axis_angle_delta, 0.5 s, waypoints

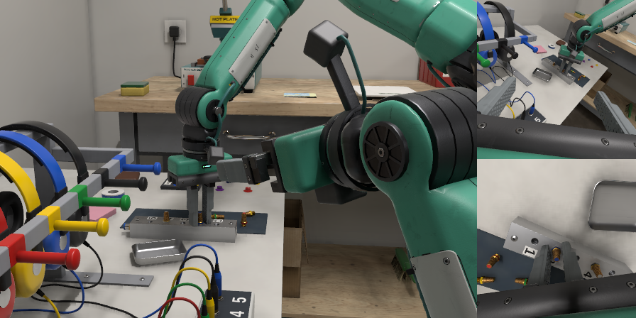R 532 -384 42, 2 0 -100, 89 45 1, 17. L 446 8 260, 38 -89 -26, -90 -42 14, 110. Camera 521 532 391, -6 -97 -25, -100 6 1

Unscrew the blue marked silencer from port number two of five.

right position: 0.0 0.0 0.0; rotation: -0.03 0.01 1.00 17.1; gripper: 0.0
left position: 0.0 0.0 0.0; rotation: -0.62 -0.79 0.02 0.1
